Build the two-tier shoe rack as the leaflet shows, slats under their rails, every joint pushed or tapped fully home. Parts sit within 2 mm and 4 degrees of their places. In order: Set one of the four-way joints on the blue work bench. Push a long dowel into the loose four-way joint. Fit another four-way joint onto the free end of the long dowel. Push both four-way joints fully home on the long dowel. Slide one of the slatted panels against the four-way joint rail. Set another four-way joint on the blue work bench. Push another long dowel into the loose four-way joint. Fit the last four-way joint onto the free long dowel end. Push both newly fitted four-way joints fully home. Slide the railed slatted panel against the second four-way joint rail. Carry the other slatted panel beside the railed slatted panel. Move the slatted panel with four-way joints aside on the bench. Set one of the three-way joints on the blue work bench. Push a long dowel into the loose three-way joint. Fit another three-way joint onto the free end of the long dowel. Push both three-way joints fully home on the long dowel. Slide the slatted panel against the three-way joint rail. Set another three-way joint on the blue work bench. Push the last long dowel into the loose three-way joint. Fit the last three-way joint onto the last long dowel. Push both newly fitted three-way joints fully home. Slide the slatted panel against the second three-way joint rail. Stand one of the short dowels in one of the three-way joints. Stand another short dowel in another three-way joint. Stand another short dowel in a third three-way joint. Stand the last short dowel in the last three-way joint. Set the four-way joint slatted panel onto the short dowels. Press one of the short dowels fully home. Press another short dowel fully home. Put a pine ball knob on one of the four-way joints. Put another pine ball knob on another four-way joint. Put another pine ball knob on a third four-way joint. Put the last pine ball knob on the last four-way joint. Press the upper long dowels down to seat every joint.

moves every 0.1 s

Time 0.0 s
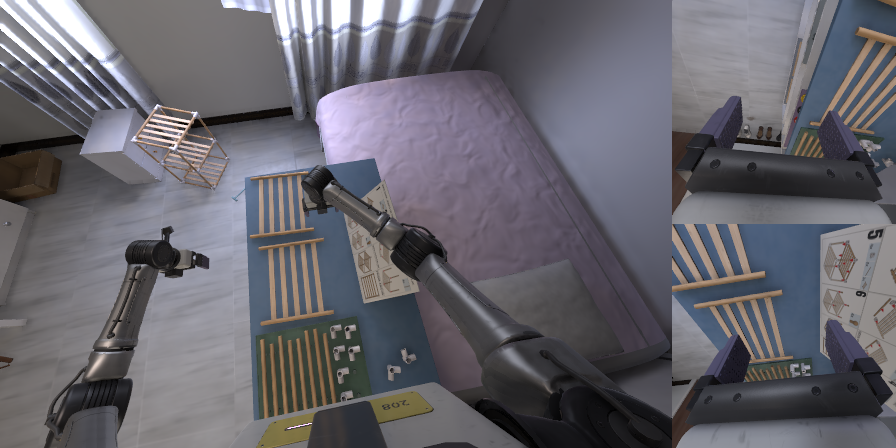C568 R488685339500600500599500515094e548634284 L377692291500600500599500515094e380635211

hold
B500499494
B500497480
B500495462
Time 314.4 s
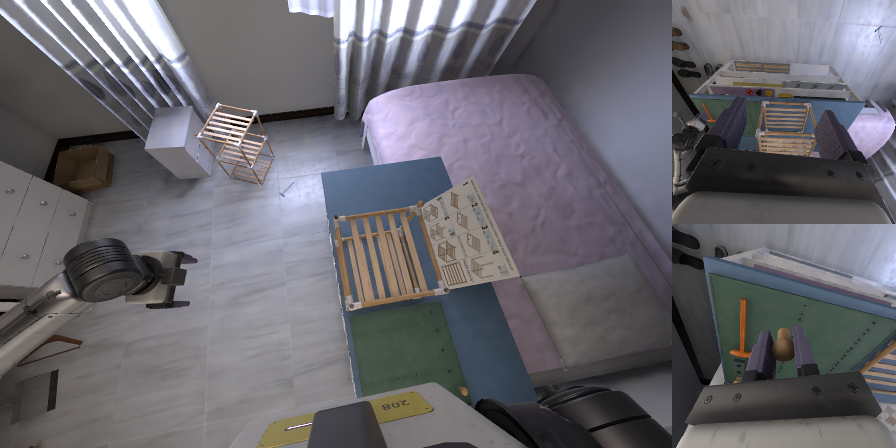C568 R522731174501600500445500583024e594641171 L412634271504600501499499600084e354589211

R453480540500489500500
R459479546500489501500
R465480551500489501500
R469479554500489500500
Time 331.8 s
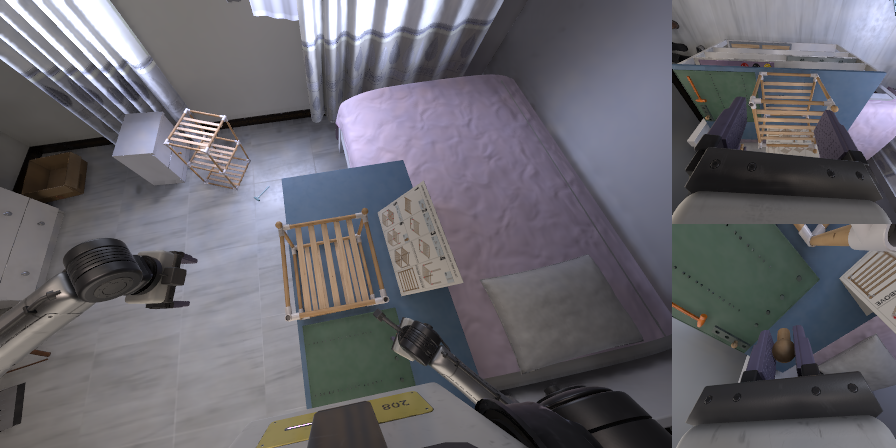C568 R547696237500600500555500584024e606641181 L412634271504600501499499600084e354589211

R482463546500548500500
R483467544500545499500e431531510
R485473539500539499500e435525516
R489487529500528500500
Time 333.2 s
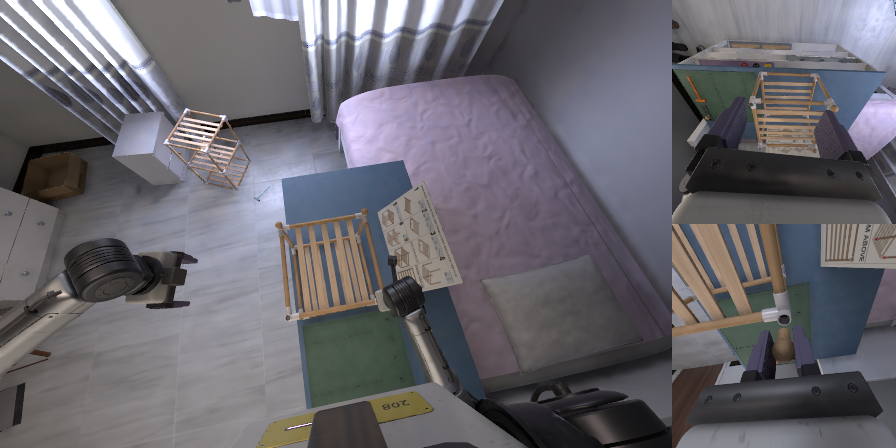C568 R539684261506600501599494516024e571656188 L412634271505600501499499600084e354589211

R500510501503500485500
R500509501503500485500
R501509501503499484500
R500509501503500485500e492502503
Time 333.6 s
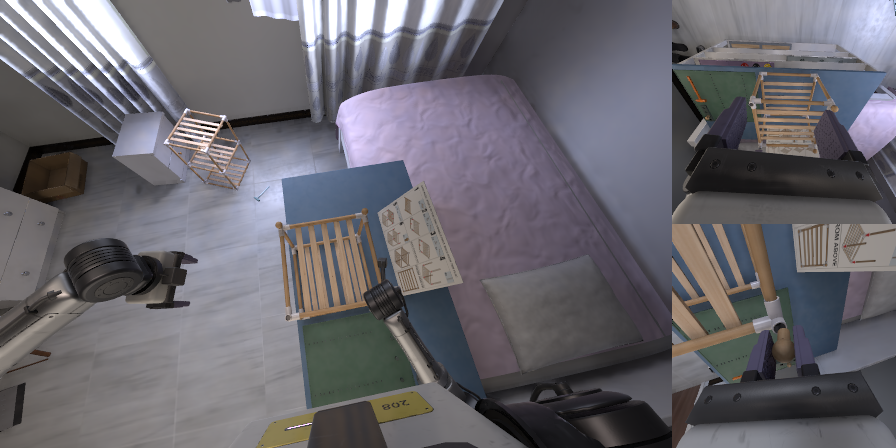C568 R539688261530595505594470516024e571657191 L412634271504600501499499600084e354589211

R500508501502500491500e488501497
R499506499e488499493
R499503499e490498492
R497501498e489498493
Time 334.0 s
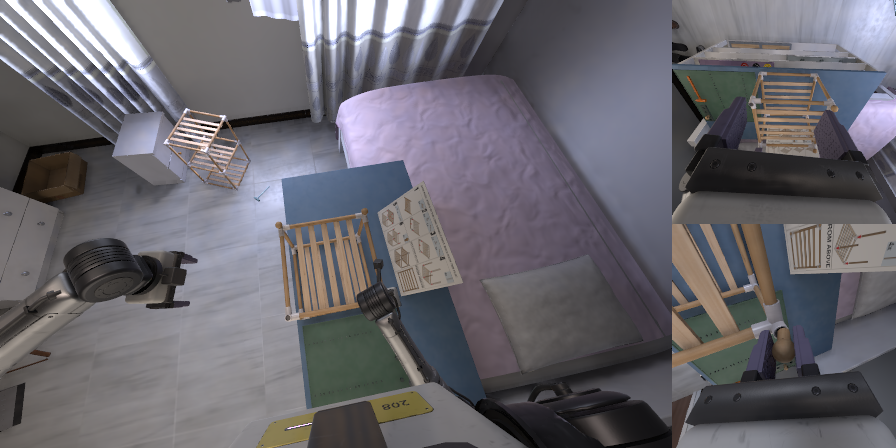C568 R539690261534594506593465515024e566657189 L412634271504600501499499600084e354589211

R496500500e489499495
R497500501500500501500e489499496
R499501501499500505500
R500502499498500511500
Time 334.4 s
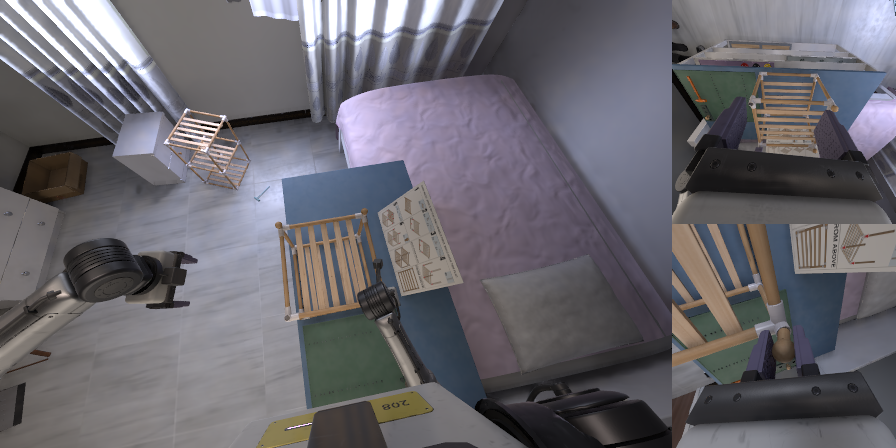C568 R538690261529595505594470515024e562656187 L412634271504600501499499600084e354589211

R502502499497500514500
R503502500497500516500
R503502501497500517500
R503502501497500515500
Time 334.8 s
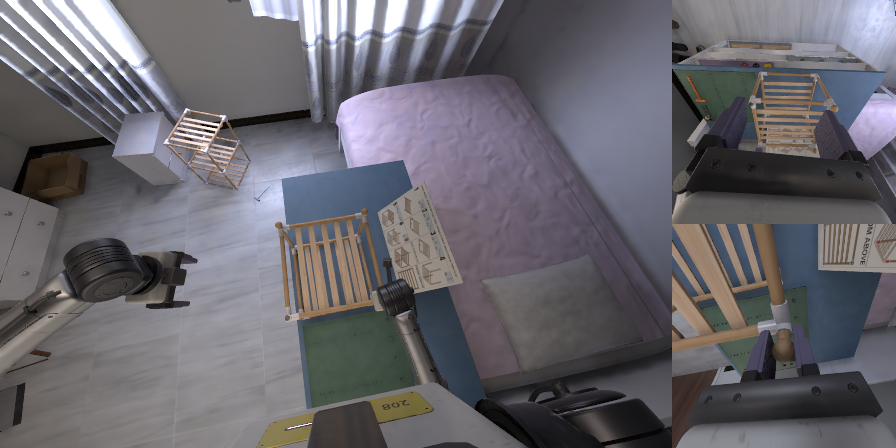C568 R539691261506600501599494516024e564655185 L412634271505600501499499600084e354589211

R502502501498500509500
hold
R500500500
hold
hold
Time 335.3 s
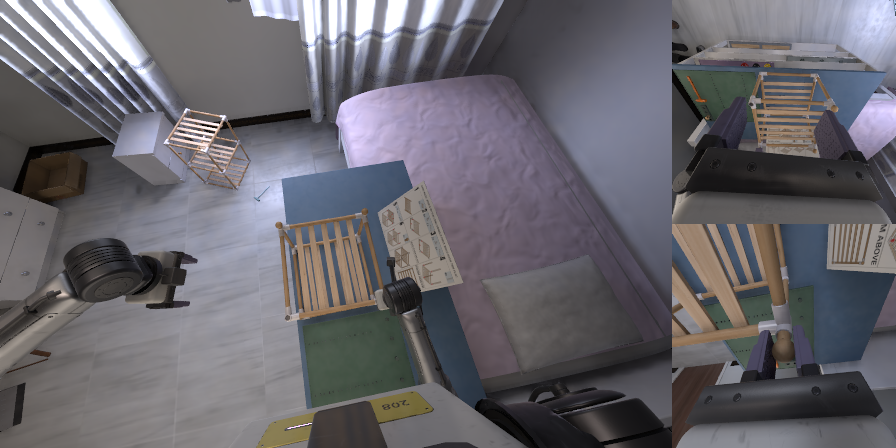C568 R539691261501600500599499516024e564655184 L412634271504600501499499600084e354589211

hold
R500505500
R501510500
R501512499
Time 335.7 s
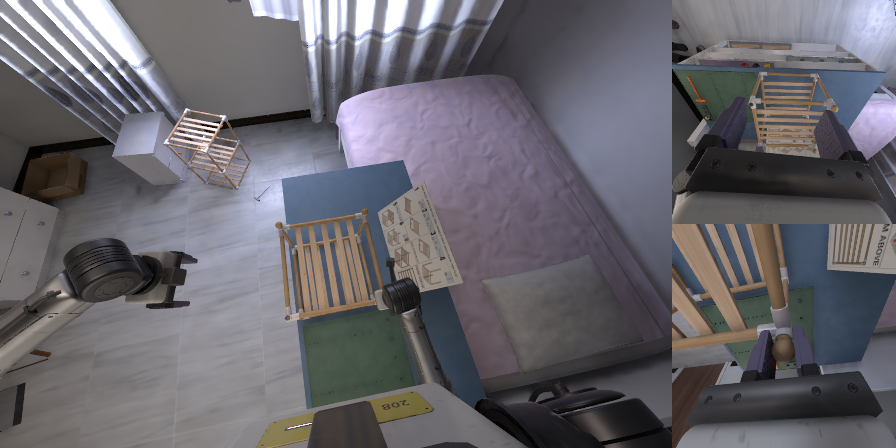C568 R540694261501600500599499516024e565655184 L412634271504600501499499600084e354589211

R501511500
R500506500
R500506499
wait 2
R500500500500500500500
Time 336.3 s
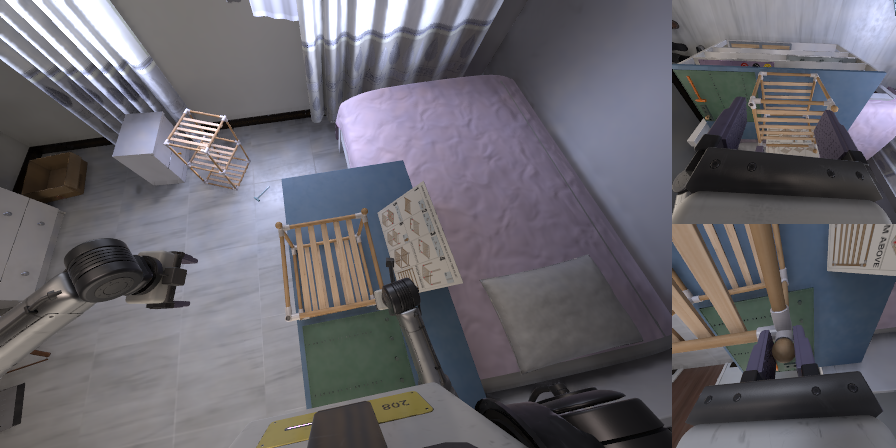C568 R540695262501600500599499516024e565655184 L412634271505600501499499600084e354589211

hold
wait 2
R500501499500500500518
R499504499
R499505498
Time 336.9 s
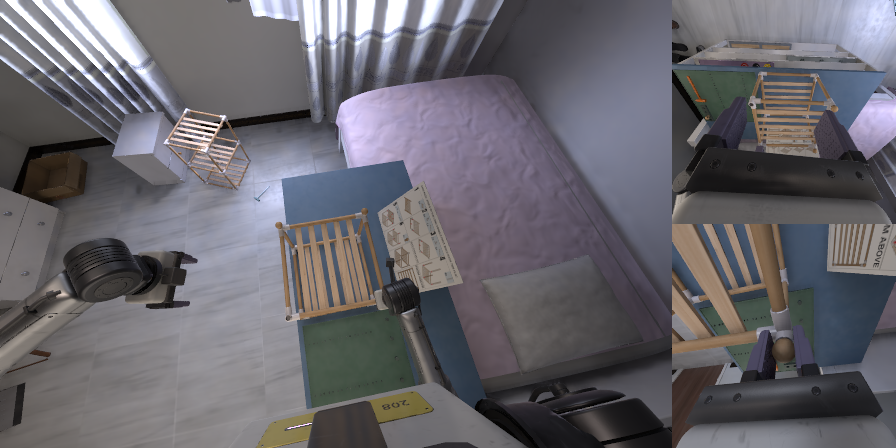C568 R540695262501600501599499516024e565655184 L412634271505600501499499600084e354589211

R499506498499500501500
hold
hold
hold
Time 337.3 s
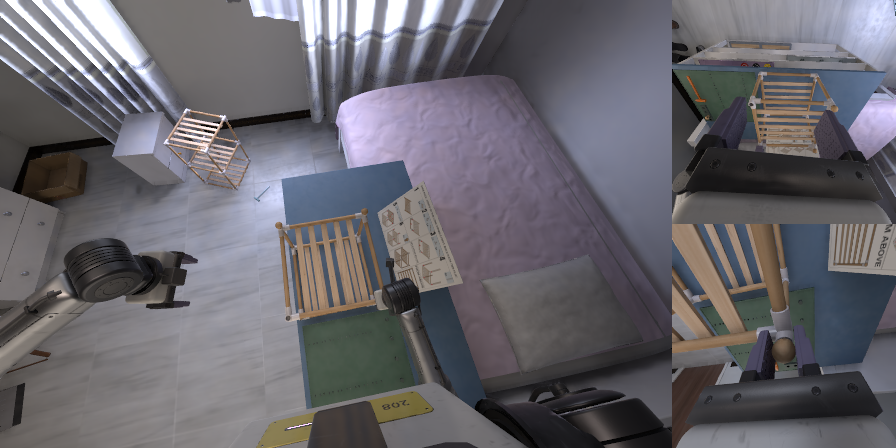C568 R539696261500600500599500516030e565655184 L412634271505600501499499600084e354589211

hold
hold
hold
hold
hold
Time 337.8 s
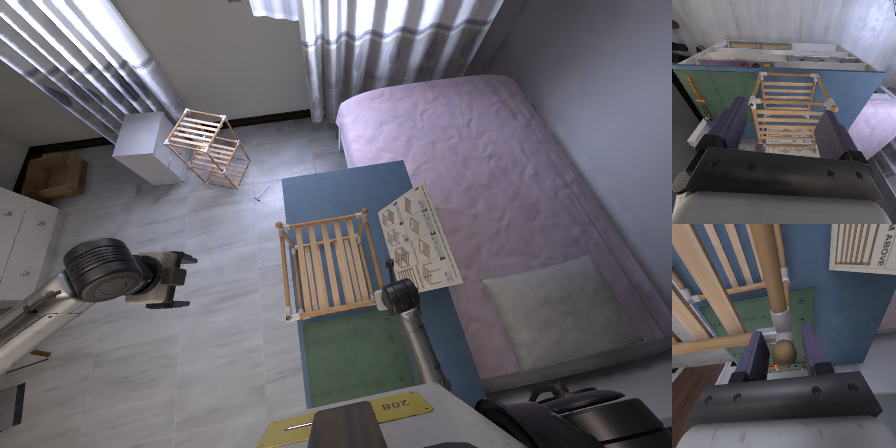C568 R539696261500600500599500516042e565655184 L412634271505600501499499600084e354589211

R500484500
R501471497500499500508
R505473483500494500500
R509486465500488500500
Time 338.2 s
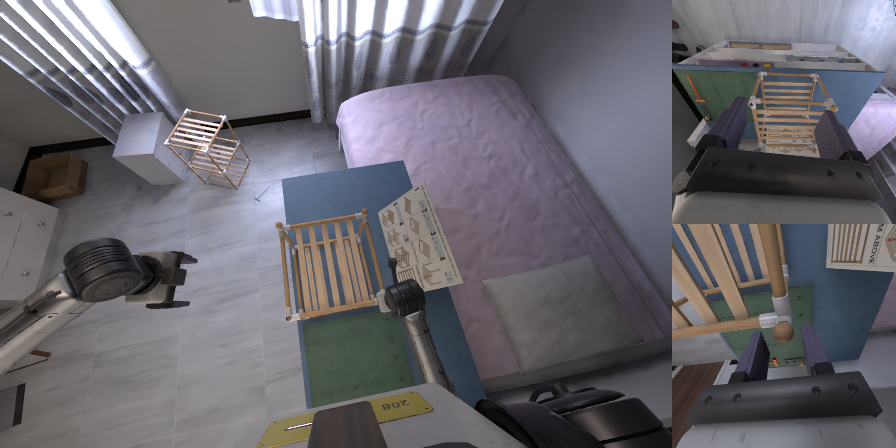C568 R540688259500600500598500520042e566654182 L412634271504600501499499600084e354589211

R513507450500482500500
R514524445500478500500
R515533442500476500500
R514534442500475500500
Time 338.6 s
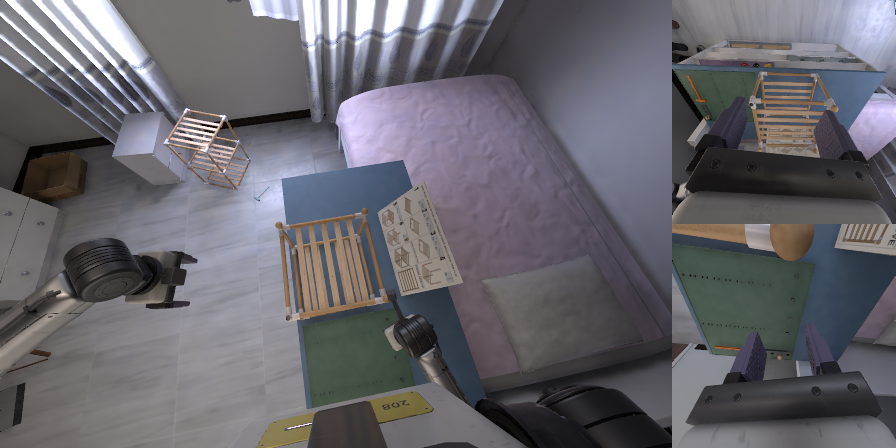C568 R545695236500600500588500548050e584641165 L412634271505600501499499600084e354589211

R514534442500475500500
R514533443500476500500
R514533443499476500500
R514533443499476500500
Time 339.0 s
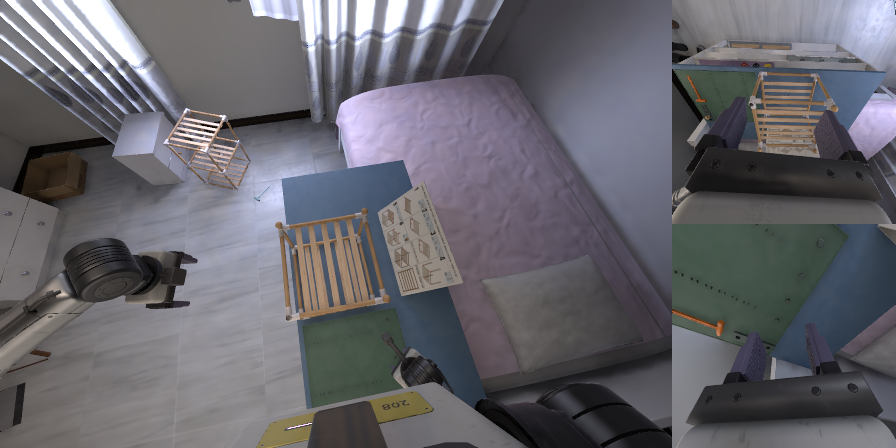C568 R551710211501600500564500577050e600627158 L412634271505600501499499600084e354589211

R515534443500476501500
R515533443500476501500
R514533444500475500500
R514533443500476500500
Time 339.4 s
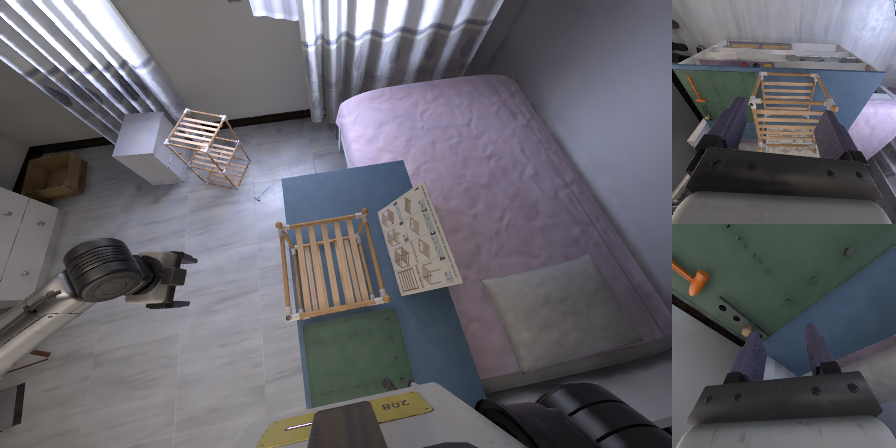C568 R556724186500600500532500595050e607621157 L412634271505600501499499600084e354589211

R514534443500476500500
R514533444499476500500
R512532451499478500500
R510530459500481500500
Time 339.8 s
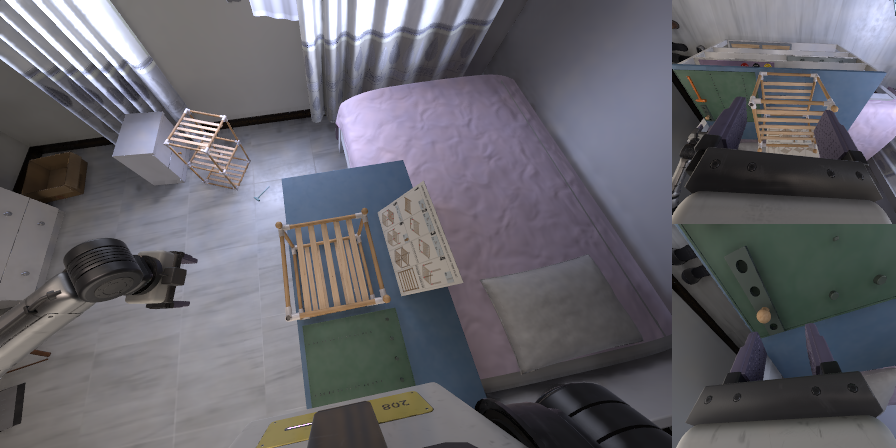C568 R562739163500600500498500600050e604623156 L412634271504600501499499600084e354589211

R507529472500487500500
R503526485500492500500
R501515495
R501505499499499500500
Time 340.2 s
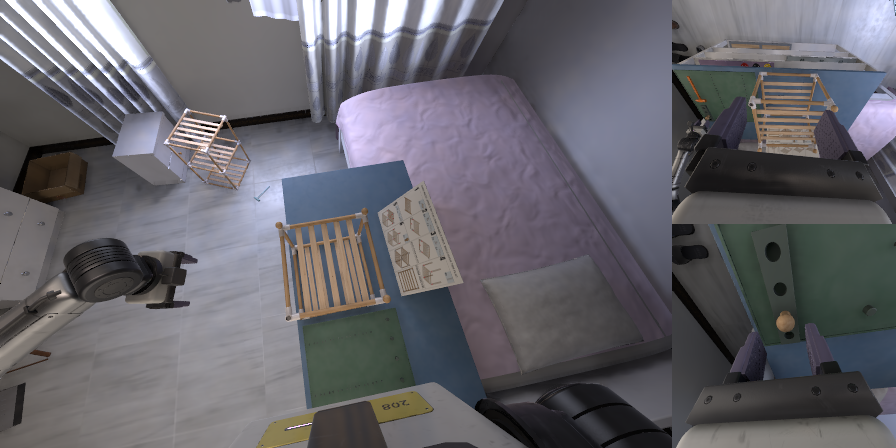C568 R563749155500600501484499599050e597628157 L412634271504600501499499600084e354589211

hold
hold
hold
hold
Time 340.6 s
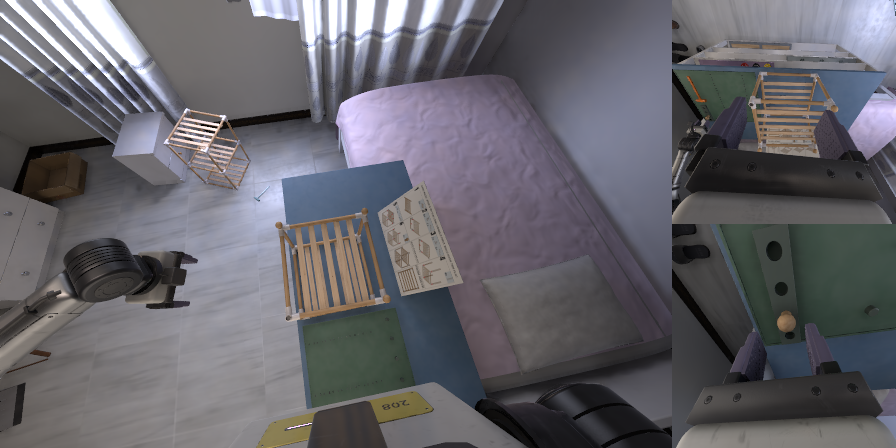C568 R564749154500600500484500599050e598628157 L412634271505600501499499600084e354589211

R500500500
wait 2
R499509501500500500494
R499518502
R497522503
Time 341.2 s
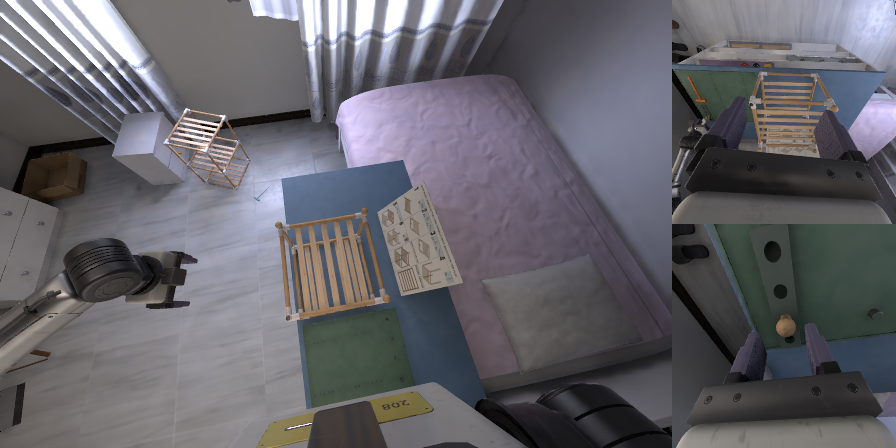C568 R563753155500600500484500599046e595631158 L412634271504600501499499600084e354589211

R499521502
R499518501
R500514501500500500460
R500508499500500500460
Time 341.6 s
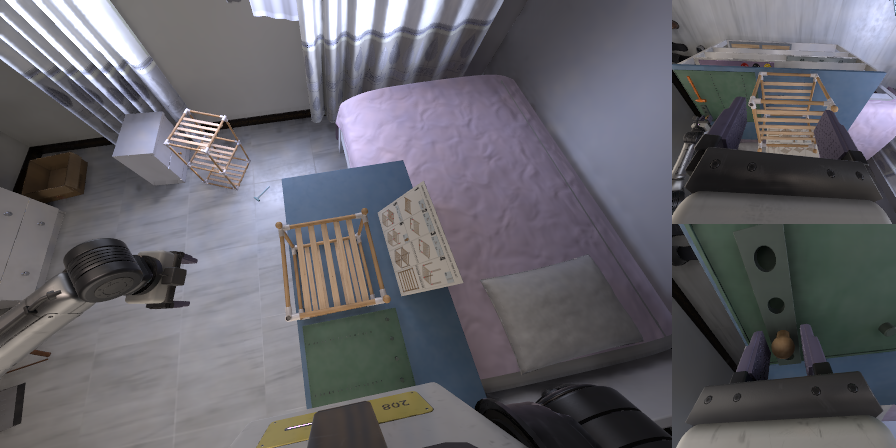C568 R563761155500600500484500599035e588637161 L412634271504600501499499600084e354589211

R500503499500500500465
hold
hold
R501485501
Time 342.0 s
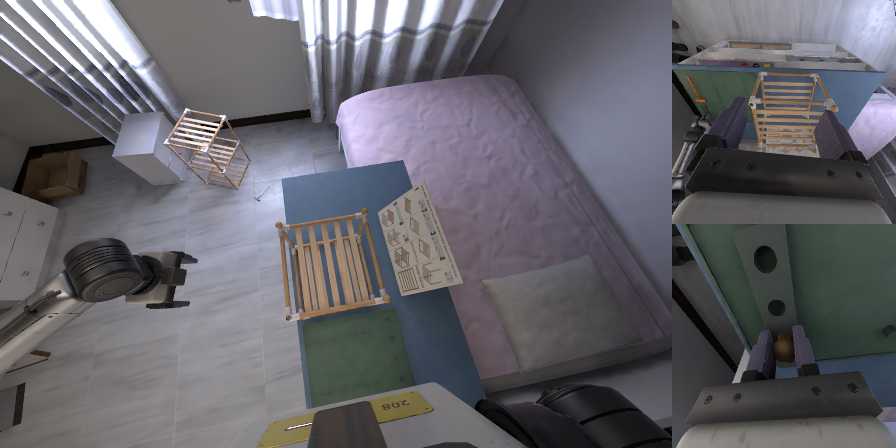C568 R563761155500600500484500599024e587637162 L412634271505600501499499600084e354589211

R499469502500499500500
R490458509501492500500
R477455519501484500500
R465459530500477500500
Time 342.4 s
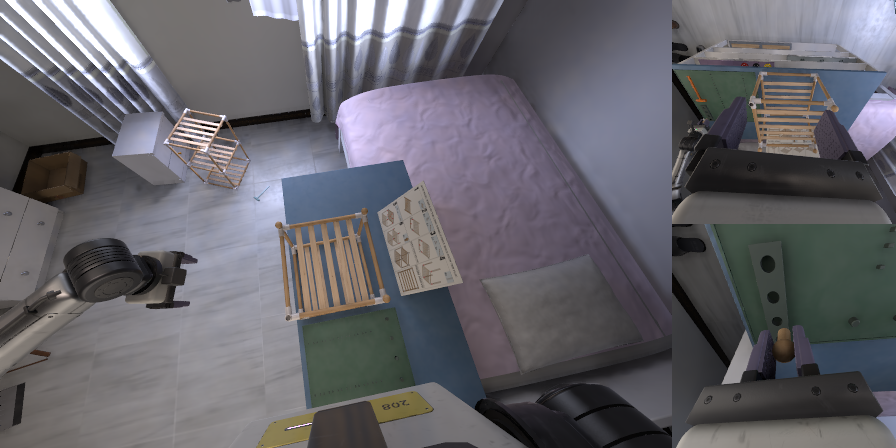C568 R558745160500600500472500596024e600629159 L412634271505600501499499600084e354589211

R458465536500472500500
R453468540500470500500
R452469541500470500500
R453470541500470500500
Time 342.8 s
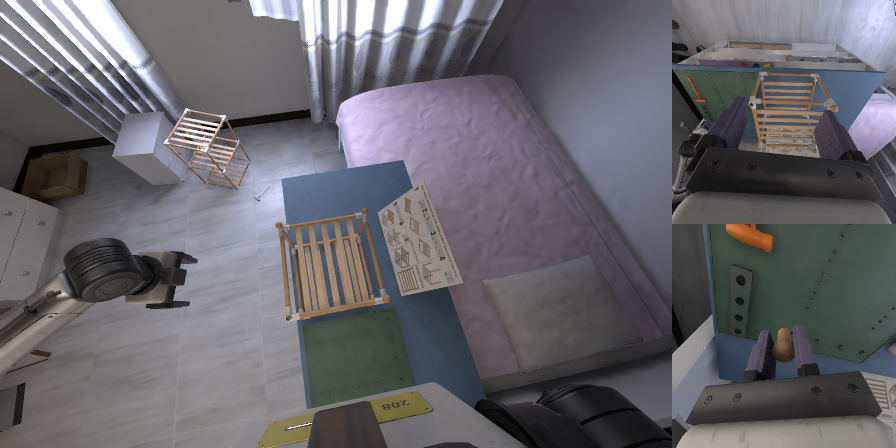C568 R540731176500600500436500576024e604634168 L412634271504600501499499600084e354589211

R453470541500470500500
R453470541500470500500
R452470541500470500500
R453470541500471500500
